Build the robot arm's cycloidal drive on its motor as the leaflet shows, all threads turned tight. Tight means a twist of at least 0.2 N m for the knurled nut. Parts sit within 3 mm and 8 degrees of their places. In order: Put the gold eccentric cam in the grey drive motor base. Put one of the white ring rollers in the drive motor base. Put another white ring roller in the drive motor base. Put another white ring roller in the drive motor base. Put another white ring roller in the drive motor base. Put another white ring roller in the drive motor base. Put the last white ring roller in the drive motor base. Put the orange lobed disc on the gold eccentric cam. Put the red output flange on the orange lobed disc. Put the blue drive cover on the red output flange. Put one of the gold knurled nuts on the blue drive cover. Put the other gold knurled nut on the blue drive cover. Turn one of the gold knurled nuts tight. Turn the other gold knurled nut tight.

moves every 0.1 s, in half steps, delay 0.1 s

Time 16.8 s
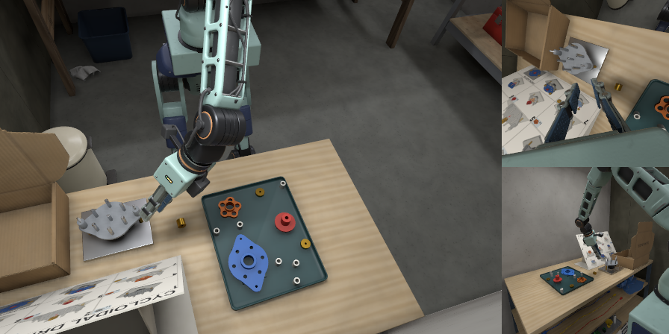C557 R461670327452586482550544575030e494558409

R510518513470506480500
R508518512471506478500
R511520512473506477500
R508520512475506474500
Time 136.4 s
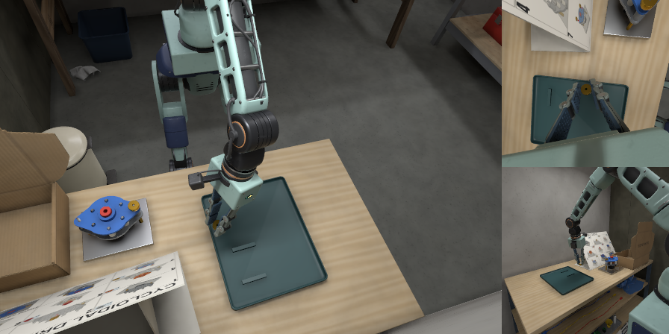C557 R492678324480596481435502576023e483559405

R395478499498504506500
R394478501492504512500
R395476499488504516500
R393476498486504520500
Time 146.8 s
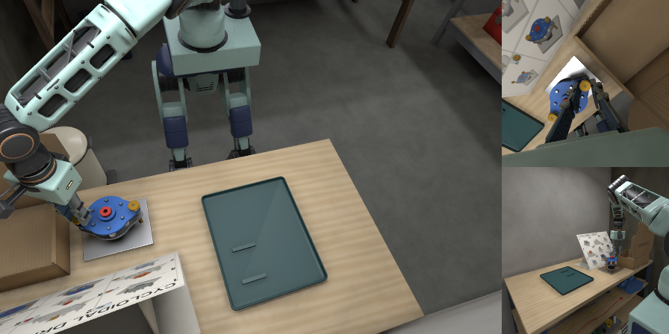C557 R417675323500600499405500532023e470579389

hold
hold
R500498500500500500500
hold
R500498500500500500510
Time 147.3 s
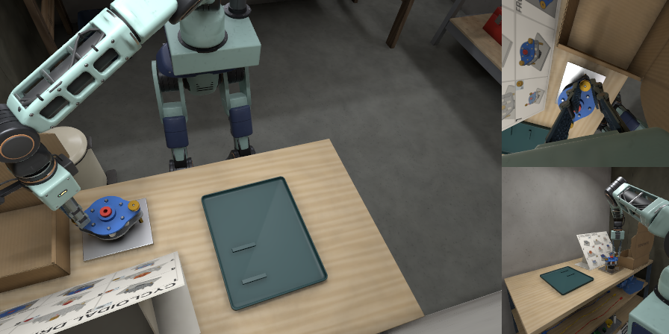C557 R418675323500600499418500558023e472580388

R500498500500500500507
hold
hold
R500500500500492500500
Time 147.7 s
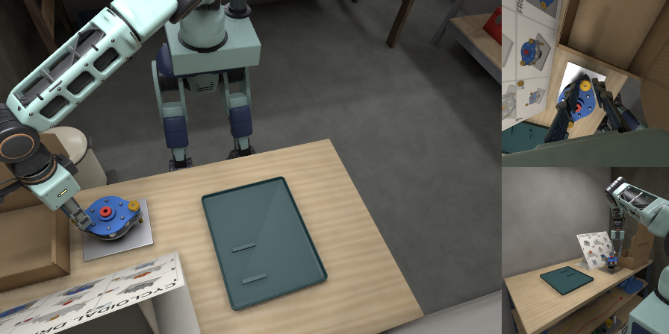C557 R418675323500600499418501558034e472580388

R500500500500454500500
R499500502500414500500
R496500502500394500500
R497500500500392500500
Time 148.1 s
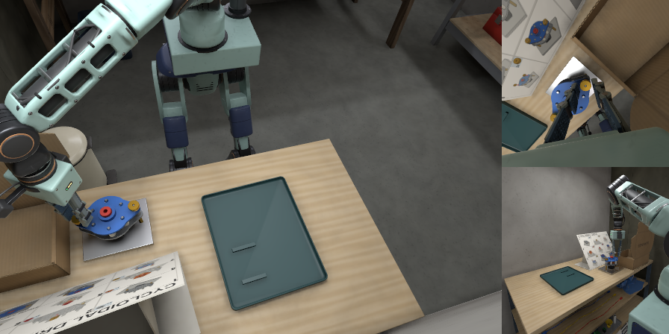C557 R417675323500600499401500517031e470578389

R500498500500392500500
R500500500500390500500
R497500500500392500500
R498500499500392500500
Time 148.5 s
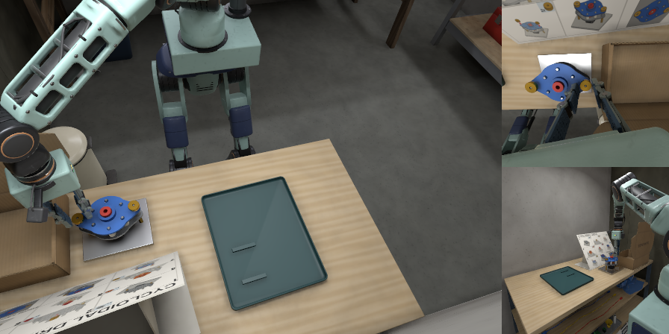C557 R417675323500600499421500439031e465575391

R498500499501392498500
R500500497501390498500
R498500499498392499500
R500500497498392499500
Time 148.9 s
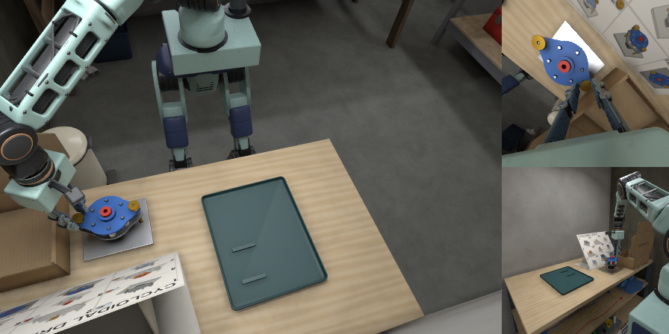C557 R417675322500600500491500400031e459574393

R500500500500392500500
R501500498500392500500
R501500498500392500500
R501500498500392500500
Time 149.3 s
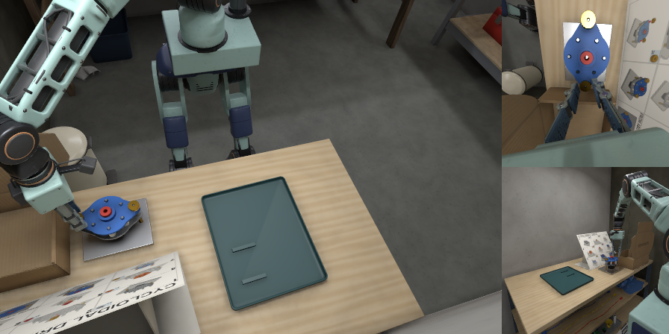C557 R417675322500600500567500426031e455572395

R501500498500392500500
R501500498500392500500
R502500501501392498500
R502500501501392498500
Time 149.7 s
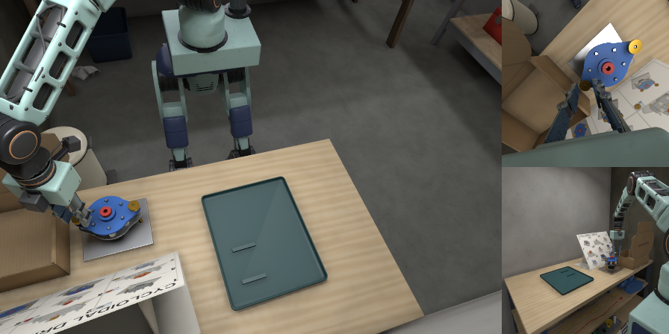C557 R418674322500600500600500498031e450571397

R503500500498392499500
R503500500498392499500
R502500501500392500500
R500502503500392500500
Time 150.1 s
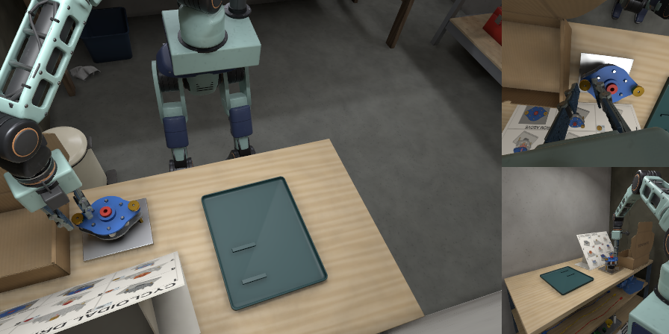C557 R418674322500600499569501572031e444571400

R500502503500392500500
R500500503500392500500
R502500501500392500500
R502502501500392497500
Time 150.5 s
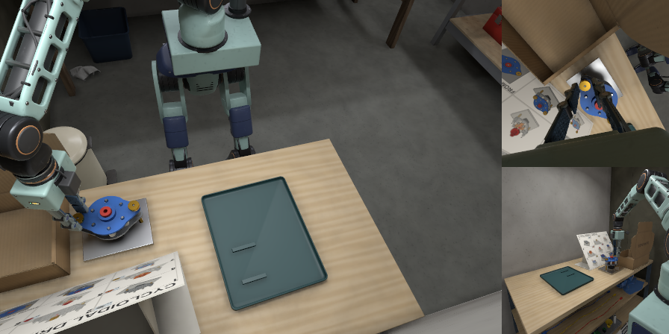C557 R418674322500600499494501600031e439571402

R499502502500392497500
R499500502500392500500
R499498502499392502500
R499500502500400500500
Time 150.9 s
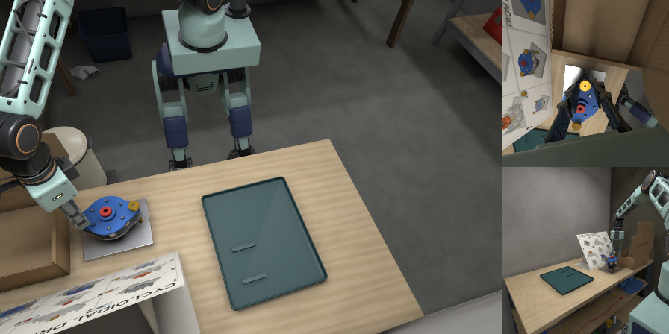C557 R418674322501600499423501564031e433573404

R497500500500438500500
R500500500498478499500
hold
R500500500
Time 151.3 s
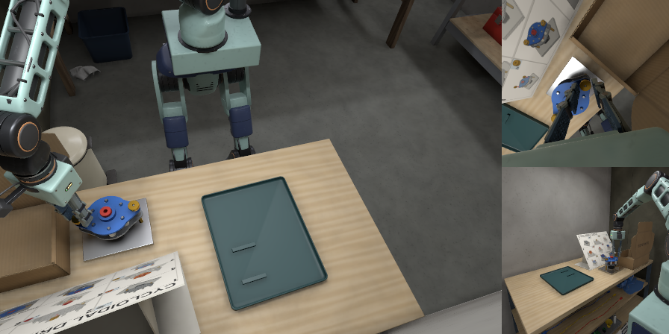C557 R418674323501600499404501530031e430574405

R500500500500502500469
R500500500
hold
hold
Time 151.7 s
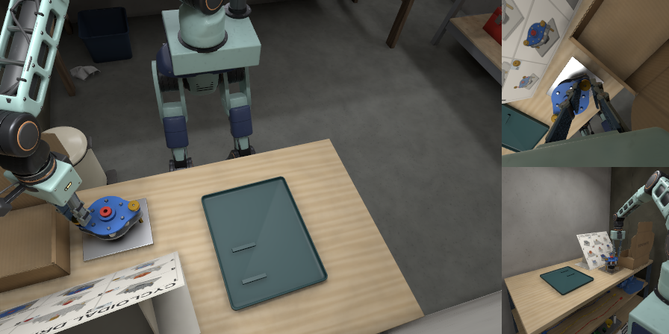C557 R418674323501600498405502530024e430574405

hold
hold
R501500498500508500500
R501500498500546500500
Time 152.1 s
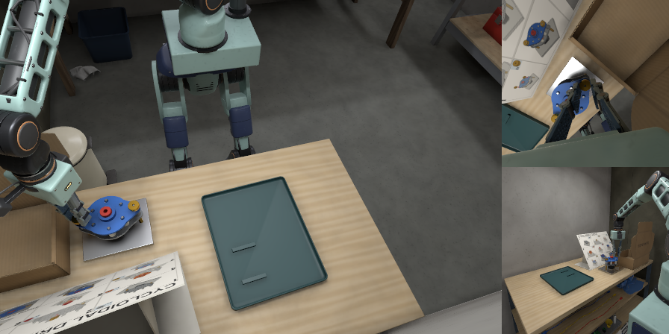C557 R418674323501600498405501531023e430574405

R501502498500586500500
R503502497502604501500
R503502497503608500500
R501502498500608500500
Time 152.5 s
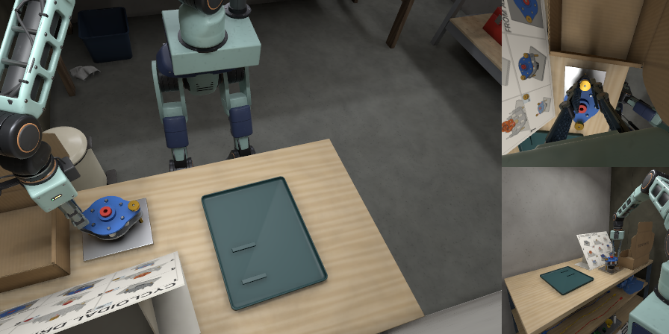C557 R418674322501600499442501581023e434572404

R501500498500608500500
R500500497502606501500
R500500497502610501500
R498500499502610501500
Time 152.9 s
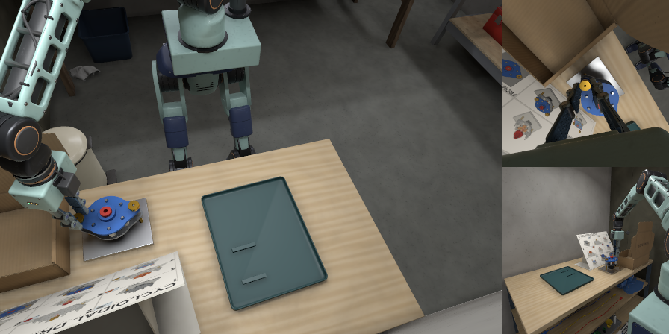C557 R418675322501600499520501598023e439571402

R498500499500608500500
R498500499500608500500
R497500500502608501500
R499500502502608501500
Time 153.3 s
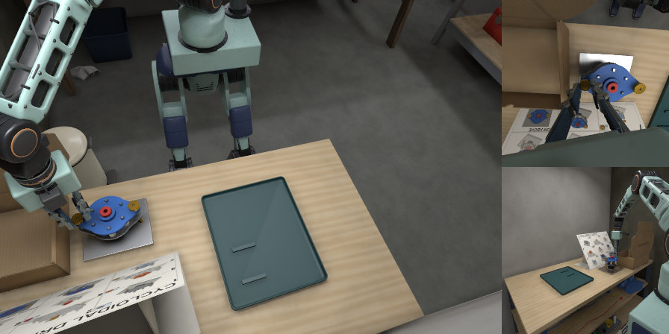C557 R418675321500600499586500552023e445571399

R499500502502608501500
R499500502502608501500
R499500502502610501500
R500500503500608500500
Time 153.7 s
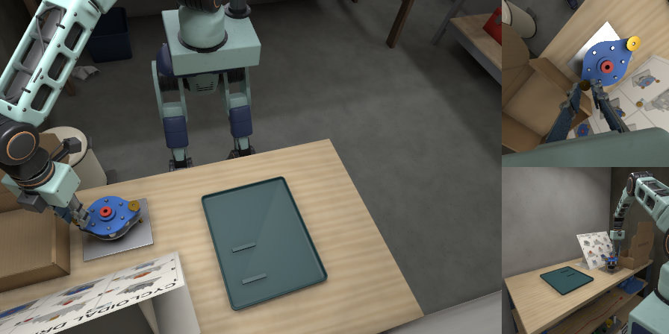C557 R417675321500600500596500472023e450572397

R500500503500608500500
R500500503502608501500
R500500503502608501500
R502500504502608501500
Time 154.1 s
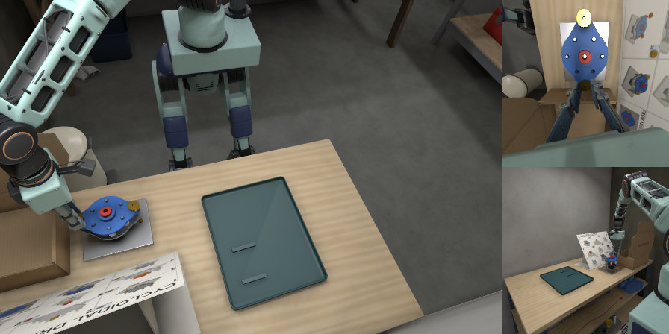C557 R417675322500600500545499411023e455573395

R502500504501608498500
R503500503501608498500
R503500503502608501500
R503498503502608501500
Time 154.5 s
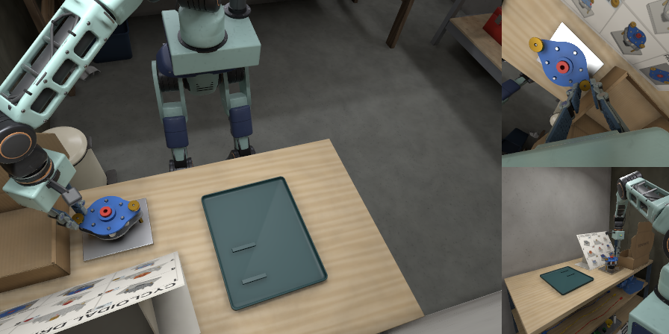C557 R417675322501600499466500406023e460574393

R503498503500610500500
R504500501500610500500
R504500501501608498500e527518487
R503500500501608498500
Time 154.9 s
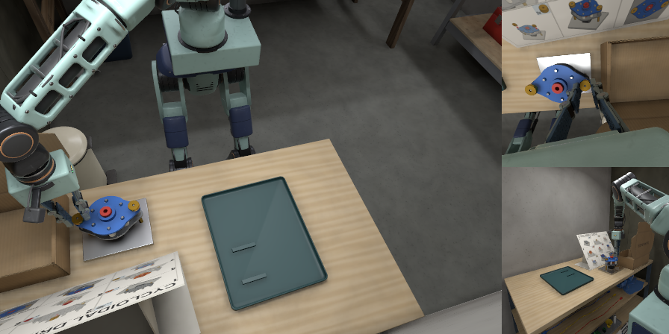C557 R417675323500600499408500461023e465576391

R503500500502608501500
R504500498502608501500
R504500498500602500500
R501500498500562500500
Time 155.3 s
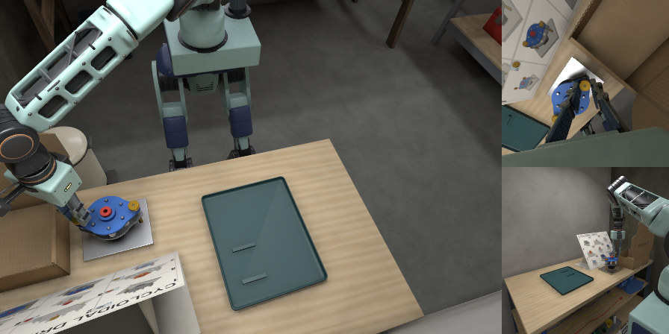C557 R417675323500600499409501541023e471579389

R501500498500522500500
hold
hold
R500500500500500500510
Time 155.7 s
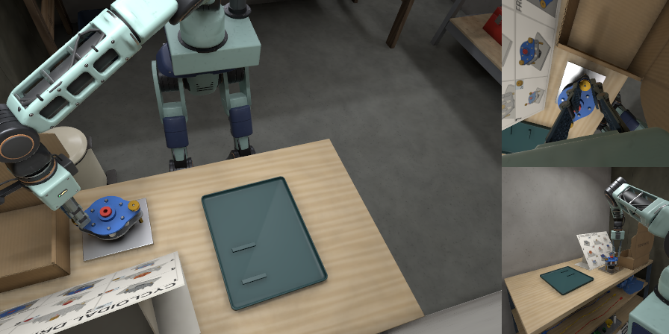C557 R418675323500600499418501557023e472580388

R500500500500500500508
hold
hold
R500500500500492500500
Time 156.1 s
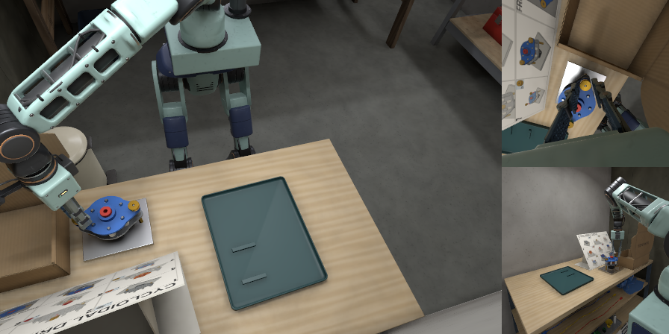C557 R418675323500600499418501557031e472580388

R500500500500454500500
R497498500500412500500
R497498500500394500500
R497500500500392500500
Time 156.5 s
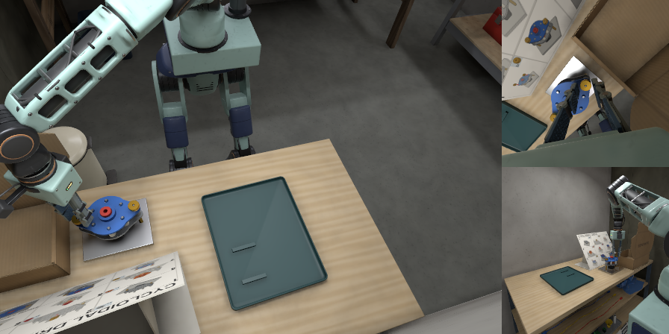C557 R418675323500600499401501516031e470579389

R498500499500392500500
R497500500498392499500
R497500500498392499500
R497500500500390500500
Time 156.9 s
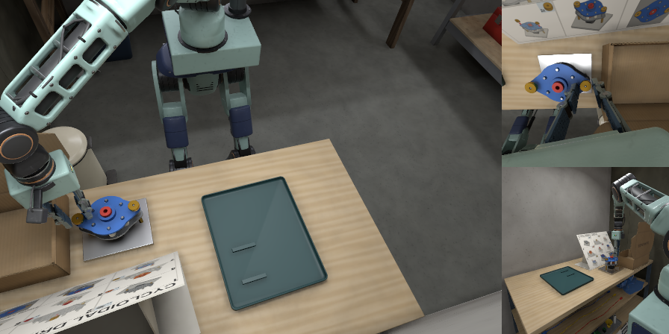C557 R417675323501600499421500439031e465576391

R500500500500392500500
R501500498500392500500
R500500497500392500500
R500500497500392500500
